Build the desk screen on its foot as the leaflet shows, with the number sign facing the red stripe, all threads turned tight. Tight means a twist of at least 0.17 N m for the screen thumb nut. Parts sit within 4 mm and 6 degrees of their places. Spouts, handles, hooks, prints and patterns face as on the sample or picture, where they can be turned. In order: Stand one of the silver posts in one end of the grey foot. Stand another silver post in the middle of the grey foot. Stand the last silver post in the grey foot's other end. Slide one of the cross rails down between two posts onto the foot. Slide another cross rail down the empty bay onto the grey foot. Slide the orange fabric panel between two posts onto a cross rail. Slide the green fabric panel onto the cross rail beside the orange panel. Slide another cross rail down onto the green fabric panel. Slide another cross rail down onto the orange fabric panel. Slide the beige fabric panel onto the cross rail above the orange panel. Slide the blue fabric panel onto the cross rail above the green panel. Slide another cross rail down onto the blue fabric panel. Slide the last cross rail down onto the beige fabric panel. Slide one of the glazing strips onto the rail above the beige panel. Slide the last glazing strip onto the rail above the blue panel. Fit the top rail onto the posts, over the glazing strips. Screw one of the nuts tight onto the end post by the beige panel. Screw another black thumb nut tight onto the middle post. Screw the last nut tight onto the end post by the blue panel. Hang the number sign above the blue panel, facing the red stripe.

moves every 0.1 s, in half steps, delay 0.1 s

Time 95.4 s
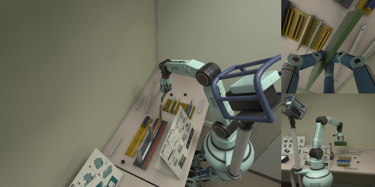C546 R530752498500600501411500545004t500487646i506506644m494506644e582661434

R434470424
R432472423
R434474421
R435476419
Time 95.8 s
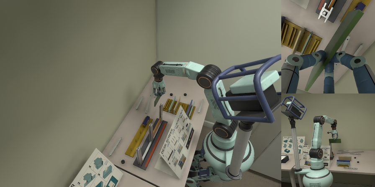C546 R516745481501600500410501545004t500487646i506506644m494506644e580661428

R439476417
R441478417
R444480413498500499500
R449480410
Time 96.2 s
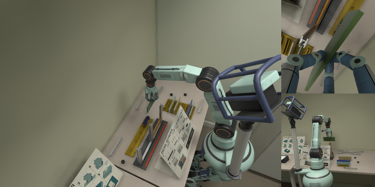C546 R502740463501600500410501544004t500487646i506506644m494506644e577661424

R456482407
R464484403497500500500
R469486399496500499500
R478490396497500498500
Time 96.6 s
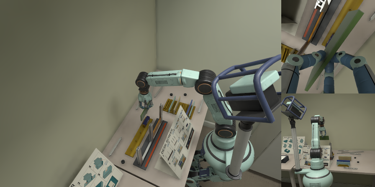C546 R493736442502600499411502545004t500487646i506506644m494506644e574662419

R487492395
R494494395498500499500
R497496394497500498500
R496506402
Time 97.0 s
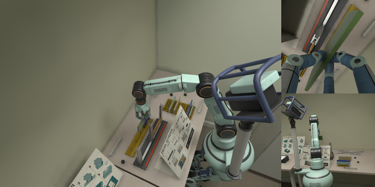C546 R491735422503600498411503545004t500487646i506506644m494506644e574662414

R496518416497500498500
R498530447
R499534477
R499522494497500500500
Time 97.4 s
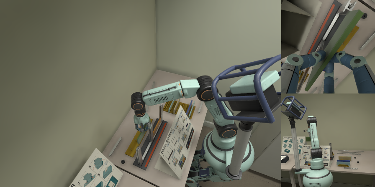C546 R490739404505600497411506545004t500487646i506506644m494506644e571663410

hold
hold
hold
R500502500
R500506500
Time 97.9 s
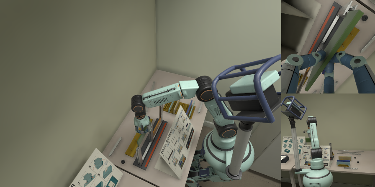C546 R490741403505600496411506544004t500487646i506506644m494506644e571663410

R502510501m512489491
R500512503
R499512502m513490491
R500512500
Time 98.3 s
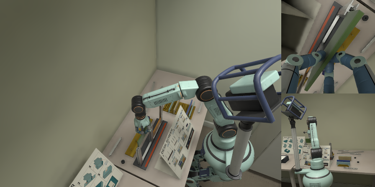C546 R490744404505600496411506544004t500487646i506506644m494506644e571663410

R500510500
R500510500
R500508500
R500504500
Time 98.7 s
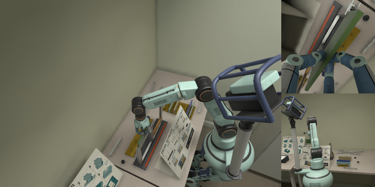C546 R490746403505600496411506544004t500487646i506506644m494506644e570663410

hold
hold
R500516500
R500536500502500501500
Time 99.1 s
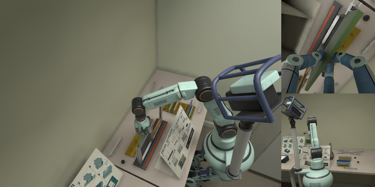C546 R490747403505600496411506544004t500487646i506506644m494506644e570663410

R500554500
R500568500
R500580500
R500586500
